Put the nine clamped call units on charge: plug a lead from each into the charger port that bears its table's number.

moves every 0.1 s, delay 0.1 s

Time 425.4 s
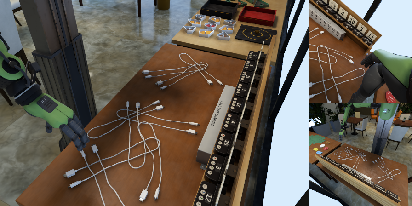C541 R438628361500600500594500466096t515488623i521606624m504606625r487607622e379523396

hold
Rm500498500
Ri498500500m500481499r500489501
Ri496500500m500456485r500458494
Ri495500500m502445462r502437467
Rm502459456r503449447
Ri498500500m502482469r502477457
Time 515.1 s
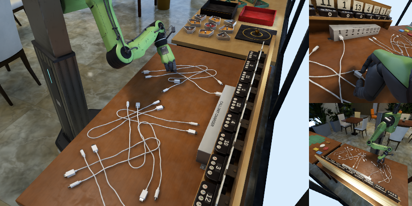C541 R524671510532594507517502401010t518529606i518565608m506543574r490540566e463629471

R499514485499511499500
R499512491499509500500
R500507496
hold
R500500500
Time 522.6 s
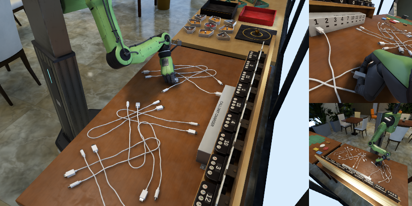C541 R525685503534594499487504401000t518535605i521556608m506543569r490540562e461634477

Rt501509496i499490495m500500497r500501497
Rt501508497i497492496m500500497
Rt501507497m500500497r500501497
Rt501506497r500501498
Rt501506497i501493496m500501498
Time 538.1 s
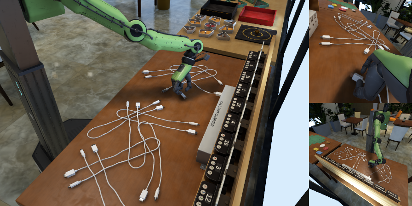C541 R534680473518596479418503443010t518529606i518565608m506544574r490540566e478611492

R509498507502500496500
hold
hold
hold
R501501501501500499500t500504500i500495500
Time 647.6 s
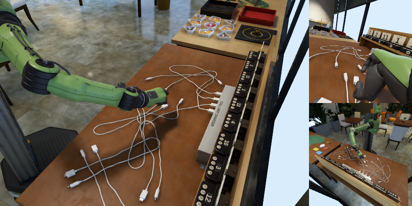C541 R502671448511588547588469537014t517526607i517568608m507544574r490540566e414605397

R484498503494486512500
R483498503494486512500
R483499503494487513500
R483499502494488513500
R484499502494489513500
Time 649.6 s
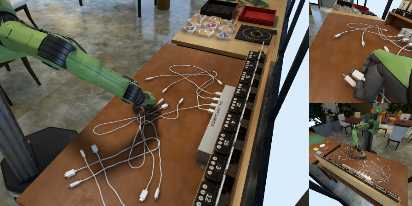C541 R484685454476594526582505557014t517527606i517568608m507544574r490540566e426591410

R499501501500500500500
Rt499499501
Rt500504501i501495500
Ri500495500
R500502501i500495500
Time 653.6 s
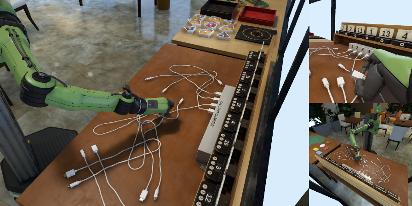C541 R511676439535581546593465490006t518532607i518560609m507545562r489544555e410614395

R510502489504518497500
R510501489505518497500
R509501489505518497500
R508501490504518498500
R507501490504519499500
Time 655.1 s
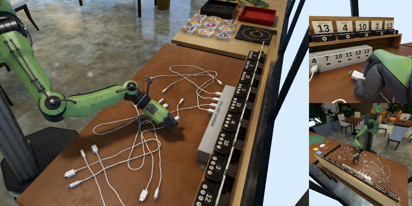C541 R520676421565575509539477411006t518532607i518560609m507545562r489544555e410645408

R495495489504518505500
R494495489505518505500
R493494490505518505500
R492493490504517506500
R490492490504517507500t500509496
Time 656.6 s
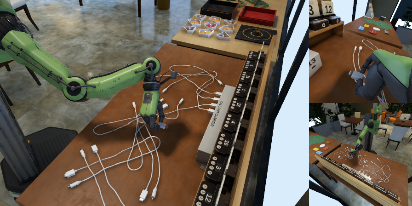C541 R504665405531594486457501410005t517532607i519560609m507545562r489544555e428639427

R499500500
hold
B504500500
B514500499
B527500500
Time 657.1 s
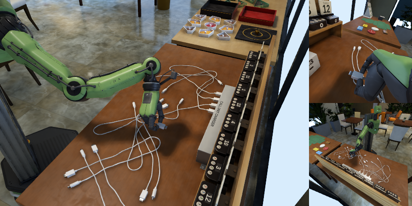C541 R503665405531594486456501410005t517532607i519560609m507545562r489544555e429638427

B540500503
B551501504
B559501502
B563501501
B564501499
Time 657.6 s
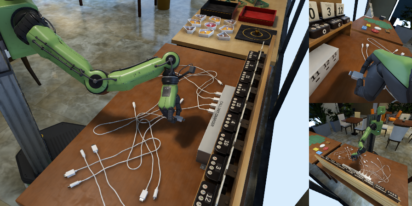C541 R523665416530594485455501411005t517532607i519560609m507545562r489544555e446638437

B562501498
B556501497
B547501497
B536501498
B523501498
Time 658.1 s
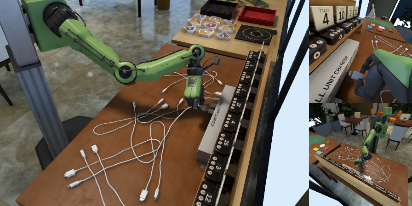C541 R547666431530594485454501411005t517532607i519560609m507545562r489544555e471638453

hold
Rt502507497
hold
hold
hold
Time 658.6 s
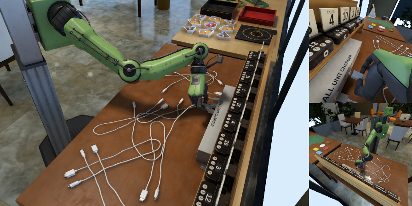C541 R550665432530594485454501411005t518532607i519560609m507545562r489544555e476638456

hold
hold
hold
hold
R499501501499499500500 B500500500
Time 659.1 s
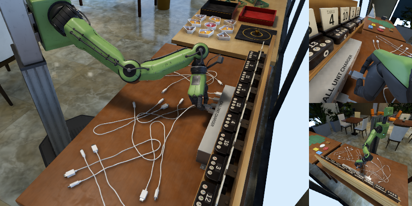C541 R550665432530594485454501411006t518532607i519560609m507545562r489544555e476638456

R493508503495496501500
R487517505492493502500
R485524507493494503500
R487525506496497503500t501509496i501491495
R497519503502502503500t501508496i501492495
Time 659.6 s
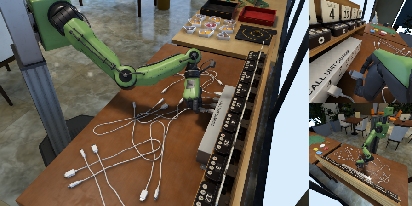C541 R545673434529593479461491408006t518532607i519560609m507545562r489544555e471644453

R507511499507506503500i501492496
R513507496507504501500
R513507494504500499500t501510495i502490495
R508504495t501512494i502488493
Rt501510495i502489494
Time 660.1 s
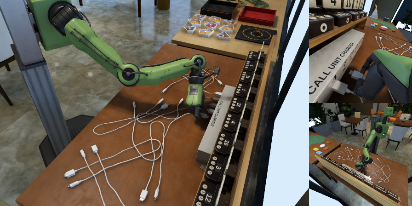C541 R549679433526595485458498409006t518532607i518560609m507545562r489544555e473644457

Rt500508496i502491495
hold
R501499500500500499500
R503499498500501498500
R505499497500501496500
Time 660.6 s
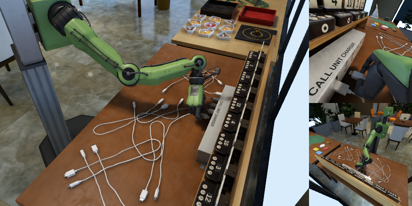C541 R549679433527595486458498409006t518532607i518560609m507545562r489544555e473644457

R505499496
R505499497500499498500
R505499497500498499500
R504500497500498499500
R504500497
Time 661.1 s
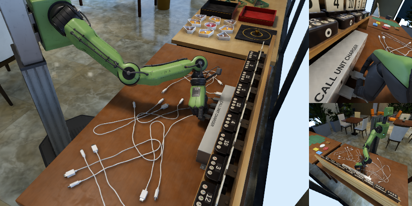C541 R552679431531594486459500409006t518532607i518560609m507545562r489544555e474643457

R504500498500499499500
Rt502509496i502489495
Rt502511495i502487493m500500501
Rt503512494i503486492
Rt503514493i503484491
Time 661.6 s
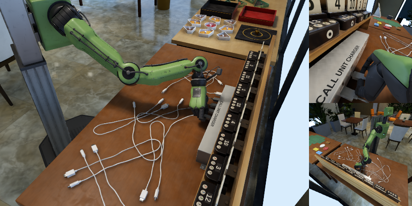C541 R553678430532594486460501409005t516532606i518561609m507545563r489544555e474642457

R503501500t504516492i503482489
R505501501501499500500
R505502501501499500500
R505502500501499499500
R506502499
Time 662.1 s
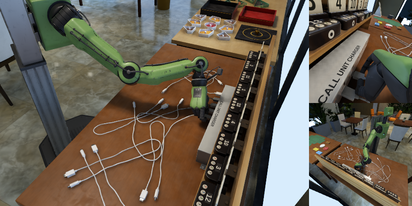C541 R553679430533594487460502408005t516533606i518561609m507545563r489544555e475642457

hold
hold
hold
R504502500t502508496i502491495
R503502500t501500500i500499500
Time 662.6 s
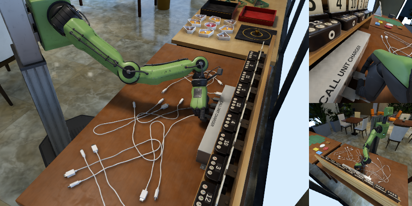C541 R554678430533594488460502408005t515533606i518561609m507545563r489544555e475642457

Rt500498500i500501500
R501503501t501496502i500502500
Rt502495501i500503499
R499503501500500501500t501494502i499503499
R495502502499501502500t501494502i499503500
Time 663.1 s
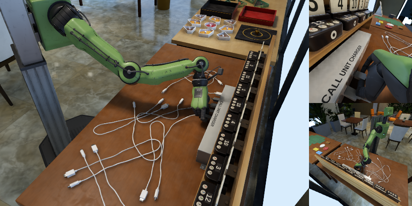C541 R555678430534593488461502408008t514532606i518565609m507545563r489544555e475642458

R490501504498501502500t501495501
R488500504497501502500t500496500i500501500
R488499504497501502500t500497499i500499500
R492499502498501501500t500501499i500500499m500499503r500499502
Rt501503500i500499499m500500506r501497506
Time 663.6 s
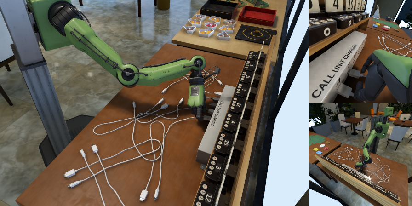C541 R550678432531594484459498409016t515525606i517567609m507545563r489544555e473644456

Rm500500506r501497506
Rt501502500m500500506r501498507
Rt502503500i501495500m499499506r500499506
R498501497499501501500t501509500
R496502494i501495500
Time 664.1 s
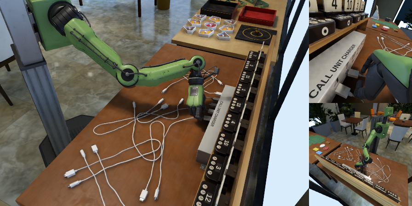C541 R550679431530594484459497409010t517529607i518564608m506543573r490540565e472644456

R497501494t500502500i500495500m500500501
Rt500499500i500495500
R500500499t500499500
R502500500t500502500
R504500500501499499500t500500499i500498499
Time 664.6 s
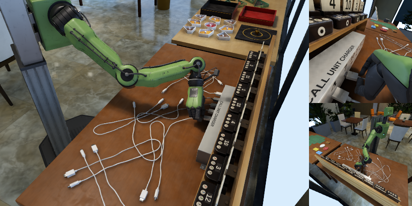C541 R549679429529594482458496409001t517534607i518558608m506543574r490540566e472644455

R505499501t501503498i501496498m500500499r500501498
R506499501502499499500t502505497i501493496m500500497r500500497
R508499501502499498500i501494497r500500497
R509499500502499498500t502503499m500500497r500500497
R510500500m500500497r500500497
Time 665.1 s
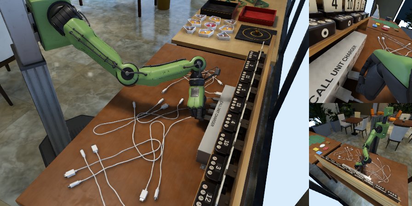C541 R551678430531594485459499409000t517538604i519556607m506543571r490540563e473643456

R508501499501499499500m500500497r500500497
Rt501501500i501496499m500500497r500500497
Rm500500497r500501497
R506500497t501500500i500497499m500500497
Ri500497500
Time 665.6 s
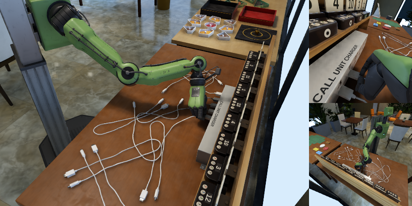C541 R552679431532594486459500409000t517538605i519555607m506543567r490541559e474643457

R504500498500499500500t500499501i500499500m500500501r500500502
R501499499499500500500t500497501i500502500m500501504r500499505
R500497500t500496501i500504500m500500504r500498506
R499493500499500501500t500496501i499504500r500499506
R497486501i499504501m500499504
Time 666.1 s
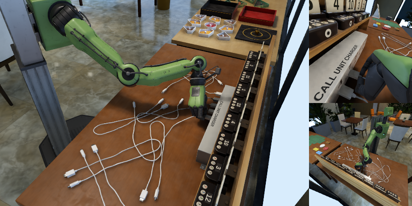C541 R552678431532594485459499409001t517535606i519558607m506543569r490540563e473643456

R494482504499500502500r500501502
R494479512500497503500i500501500m500500502
R496477520500493504500i500499500m500501502
R499482527500488504500
R502491530500484503500
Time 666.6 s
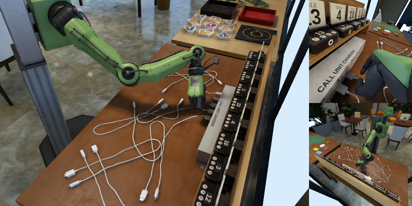C541 R550669435529595485464497407004t517533606i518561608m506543572r490540566e474642455

R504497534501482503500t500501500
R505499538502481504500m500500501
R505499541503481504500
R505499542503482503500
R505499540503482502500
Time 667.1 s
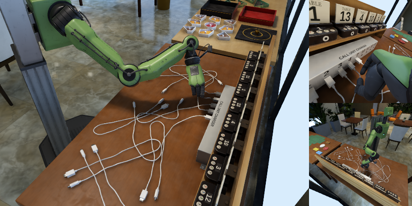C541 R551666456525597498498498400003t518534606i518561608m506543574r490540566e473646459

R505499538502481501500
R505499537501481500500
R504499537501481499500
R504499537501482499500
R504499537501482498500
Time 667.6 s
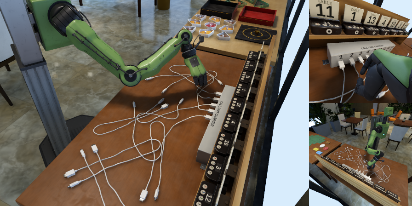C541 R553666476524597508532500405003t518534606i518560608m506543574r490540566e473651466

R505499537501481497500
R505500538500481497500
R505499538500481497500
R504499539501482497500
R504499539501483496500
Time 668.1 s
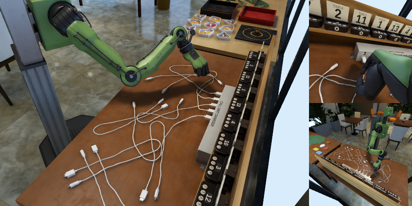C541 R556666495524596517561498421003t518534606i518560608m506543574r490540566e472655473

R504500535501485496500
R502500522500490498500
R501500509500496499500
hold
hold
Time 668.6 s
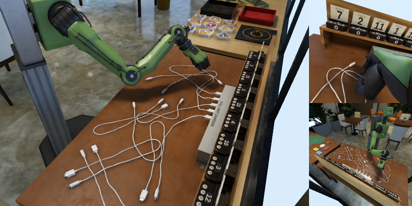C541 R557665507524595521575496434003t518534606i518560608m506543574r490540566e471658480

hold
hold
hold
hold
hold
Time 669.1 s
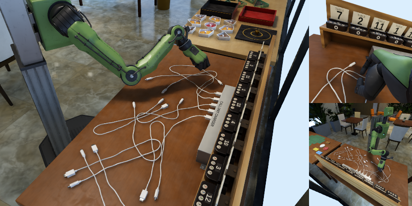C541 R557665507524595521574496433003t518534606i518560608m506543574r490540566e471658480

B497500498
B487500492
R499500500 B472500484
B458501475
R496497498 B447501469
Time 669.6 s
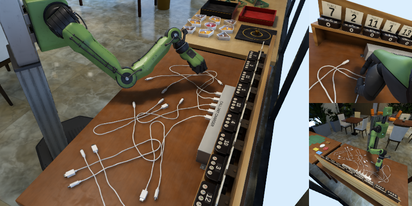C541 R551666498524595521573496431003t518534606i518560608m506543574r490540566e466658475

R498498498 B440502465
B438502464
B440502465
B446502470
B455501475
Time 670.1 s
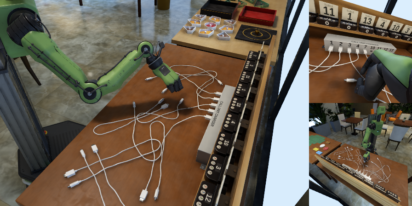C541 R519665460527595517563496423003t518534606i518560608m506543574r490540566e433658449

B468501482
R502501502 B483500490
hold
hold
hold
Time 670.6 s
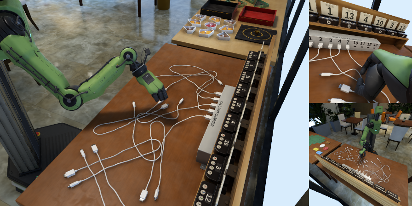C541 R506665448528595516560496420003t518534606i518560608m506543574r490540566e417658438

hold
R498500500
R497509502500500502500
R495518503500500505500
R496520502
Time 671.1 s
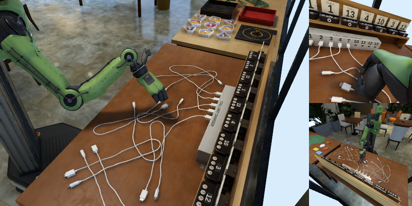C541 R506668448526595516560497420003t518534606i518560608m506543574r490540566e417659438

R498516501
R500509500
R500503500500500500500
hold
hold
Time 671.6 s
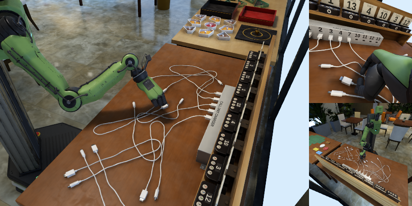C541 R505674449524596517560499420003t518534606i518560608m506543574r490540566e415661439

hold
R507510506502500500500t500495500i500504500
R513519510504499501500t500493501i499506499
R513524510504499502500
R508522506502499502500t500497500
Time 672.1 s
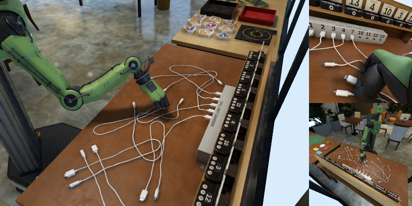C541 R508679451523595520560503420010t517529607i518565608m506543574r490540566e415661441

R503517502501500501500i500501500
R500512501501500500500
hold
R500502500
hold
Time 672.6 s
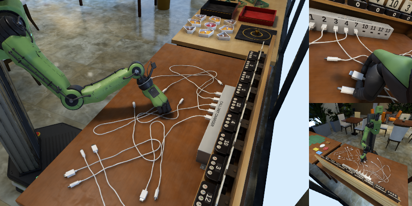C541 R509685453521595522561505421012t517527606i517567607m506543574r490540566e415662444

hold
hold
Rt500505500i500496500
R500502499
Ri500495500
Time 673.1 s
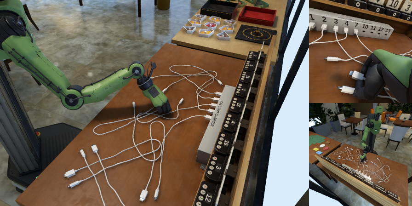C541 R509685453521595522561505421009t517529606i518565607m506543574r490540566e415662444

Ri500495500
Rt500497500i500499500
Rt500504498i501494497m500500498r500500498
Rt501512494i502488493m500500497r500500497
Rt502518491i503484490m500500497r500500497
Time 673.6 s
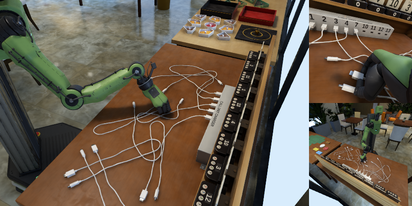C541 R510686453521595522561505421006t517531606i518561607m506543574r490540566e415662444

Rm500500497r500500497
Rt502518491i503482490m500500497r500500497
Rm500500497r500500497
Ri500482489m500500497r500500497
R499497500t503518490m500500497r500501497
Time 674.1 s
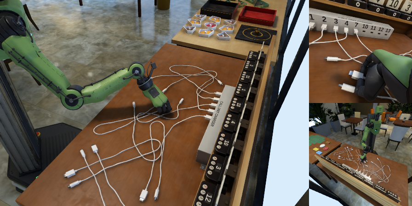C541 R510686452521595522561505421004t517533606i520561608m507543568r490540560e415662444

R499489500
R499479496499502500500m500500497r500501498
R497471489499505500500
R494472479499509501500
R491479468499513503500m500501498r500501499
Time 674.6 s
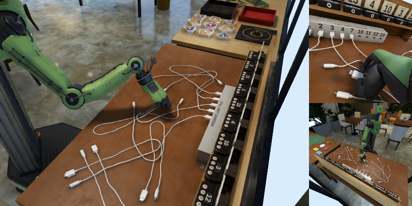C541 R509677449522595520557504418004t518533606i519561608m507543564r490542557e417660442

R489487462499516504500
R488491461499518505500
R488494462499518505500
R489495462499518504500
R489495463499518503500
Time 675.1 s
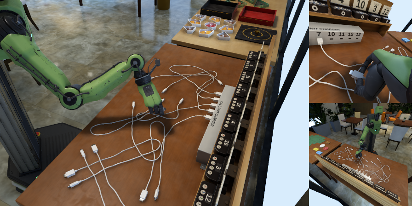C541 R503671430520597512530506405005t518533606i519561608m507544563r490543556e419654434

R489495463500518503500
R489495464500518503500
R489495464499518502500
R489495464499518501500
R489495464499518500500t503517491m500501500r500501499
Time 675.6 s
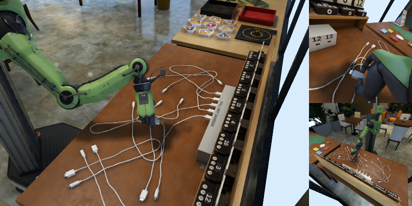C541 R498669411519598506497506400005t518533606i519561608m507544563r490543556e420647427

R490496463498518499500
R490496462498518498500
R490496463498517498500
R490496464498516497500
R492497473498512497500
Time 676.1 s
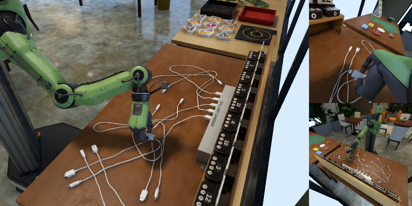C541 R493666391522598497466505406005t519533606i519561608m507545563r490544555e420641421

R496498487498506498500
R498500497
hold
hold
hold
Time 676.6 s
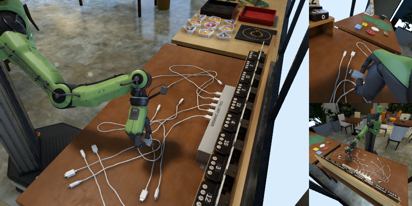C541 R491666386523597493458504409005t519533606i519561608m507545563r490544555e419639418

B507500505
B519500513
B534501523
R504501503 B547501532
R503501503 B556502538
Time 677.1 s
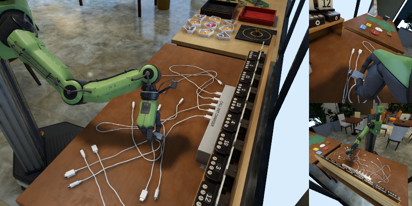C541 R504666396524597494462504407005t519533606i519561608m507545563r490544555e428639423

B561502540
B561503540
B557502536
B548502531
B536501522
